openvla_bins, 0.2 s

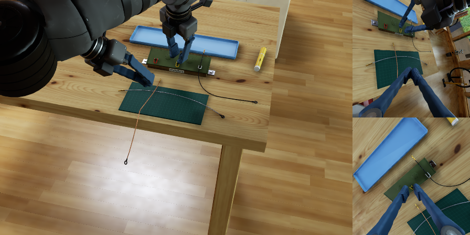R 7 -178 1339, 1 54 84, 71 59 -38, 14. L -73 -96 1178, 66 36 66, 72 -6 -69, 0. Camera 1582, 5 -76 -64

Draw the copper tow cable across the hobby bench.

122 134 113 125 125 127 29 119 130 124 128 128 128 33
